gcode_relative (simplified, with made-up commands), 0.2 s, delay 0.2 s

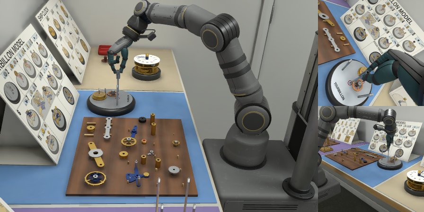R 472 -221 986, -3 8 -100, 93 37 0, 1, tips 13 30 105, 13 50 105, 6 37 57. Base. Camera 426 936 1477, -8 -88 -47, -100 6 6

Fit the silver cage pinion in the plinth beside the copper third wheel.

G91 G1 X0.0 Y0.6 Z-2.9 A0.0 B0.0 C0.0 S0.3
